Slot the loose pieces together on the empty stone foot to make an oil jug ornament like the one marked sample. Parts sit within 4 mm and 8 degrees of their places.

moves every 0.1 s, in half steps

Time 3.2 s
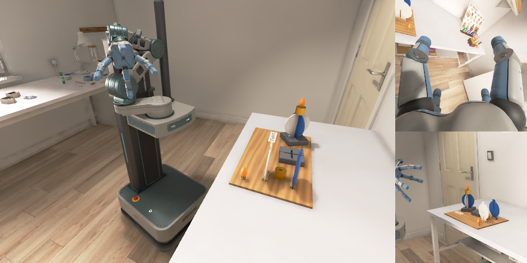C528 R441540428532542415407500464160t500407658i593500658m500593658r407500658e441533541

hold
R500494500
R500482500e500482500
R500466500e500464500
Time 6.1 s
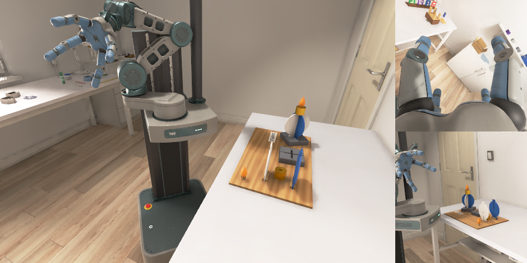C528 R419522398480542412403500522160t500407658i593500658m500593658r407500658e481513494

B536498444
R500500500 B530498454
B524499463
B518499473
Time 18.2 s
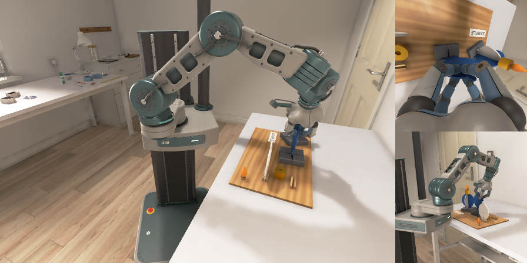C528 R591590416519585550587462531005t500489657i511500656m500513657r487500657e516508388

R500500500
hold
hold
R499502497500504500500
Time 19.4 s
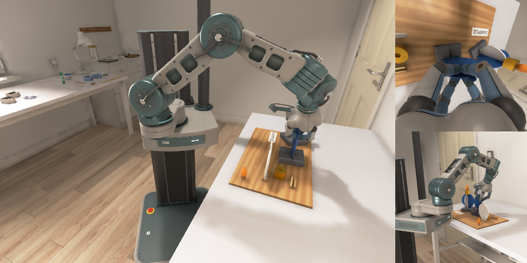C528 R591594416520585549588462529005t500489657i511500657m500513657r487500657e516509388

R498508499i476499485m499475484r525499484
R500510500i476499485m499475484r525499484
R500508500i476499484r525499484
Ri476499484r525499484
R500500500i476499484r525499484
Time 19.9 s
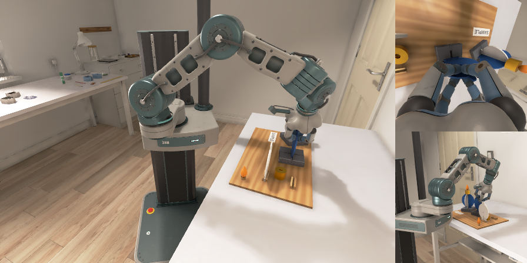C528 R591595416520585549588462529005t500489657i511500657m500513657r487500657e517510388

R500500500i476499484r525499484
Ri476499484m499475483r525498484
Ri477498484m499475483r525498484
Ri477498484m499475484r525498484
Ri477498484m499475484r525498484
Rt500511494i485499491m499485491r516499491
Rt500502499i497500499m500497499r503500499
Rt500498500i502500500m500502500r498500500
Rt500496500i503500500m500503500r496500500
Rt500491500i508500500m500507500r492500500
Rt500486500i514500500m500513500r487500500
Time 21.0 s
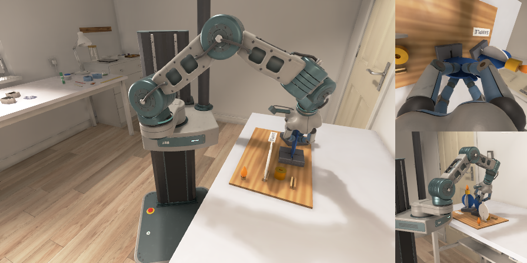C528 R591595416520585549588463529018t500482657i518500657m500518657r481500657e517510388

hold
Rt500495500i506500500m500505500r495500500
Rr499500500
Rt500501500r501500500
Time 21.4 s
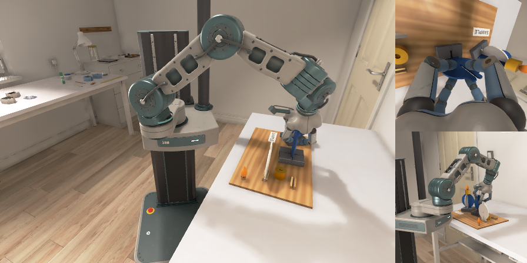C528 R591595416520585549588463529033t500474657i526500657m500526657r473500657e517510388

hold
Rr501500500
hold
hold
R495484490
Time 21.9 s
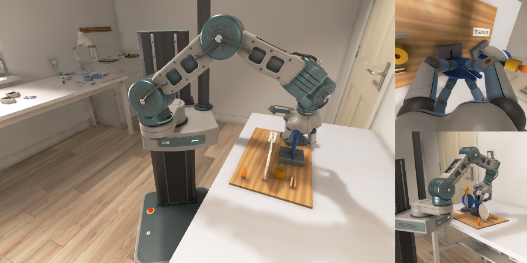C528 R591595416520585549588462529032t500474657i526500657m500526657r474500657e517510388

R490464479
R487446472
R483436466498500499500
R467432456498502499500
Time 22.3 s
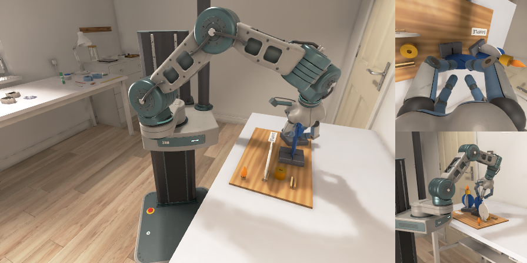C528 R588585410520585548588462529032t500474657i526500657m500526657r474500657e512506386

R450438445
R434458437499504502500
R427482433
R422504433499502502500
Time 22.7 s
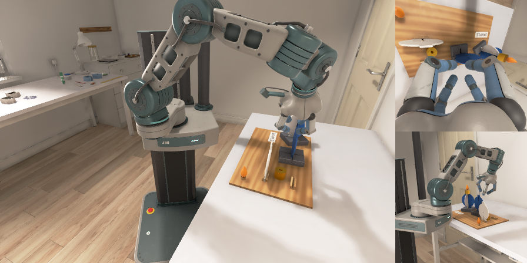C528 R575575398522586547589463527032t500474657i526500657m500526657r474500657e500500383

R422520433499502502500
R427532437499502502500
R435538444499502502500
R446538455499502502500
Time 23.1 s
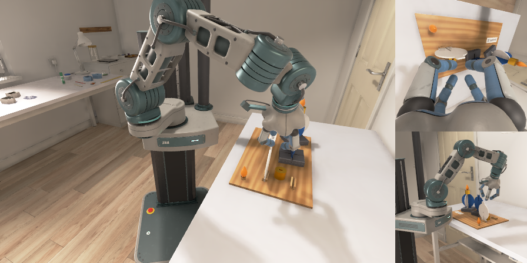C528 R560581384522586546589463526032t500474657i526500657m500526657r474500657e490501379

R457534465e473516488
R469524474
R479516482498502499500
R491508490
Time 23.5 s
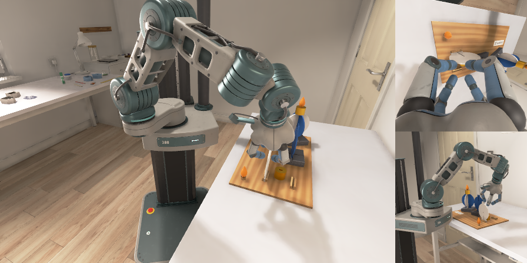C528 R553587378522586546590463525032t500474657i526500657m500526657r474500657e485503377

hold
hold
R505516510501500503500
R510532521
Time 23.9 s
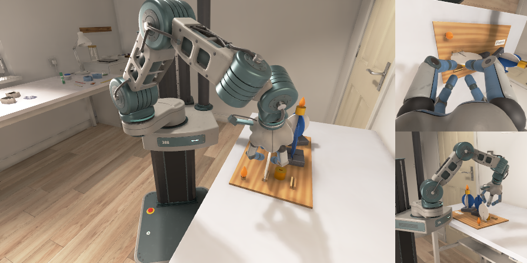C528 R553588379522586546590464525032t500474657i526500657m500526657r474500657e485503377

R514546526
R512548526
R508542520
R506528513
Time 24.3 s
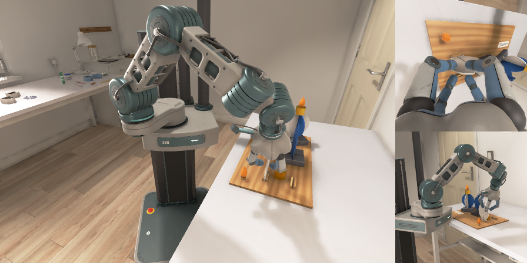C528 R555598384521586546590464525032t500474657i526500657m500526657r474500657e489506378

R504514508
hold
hold
hold
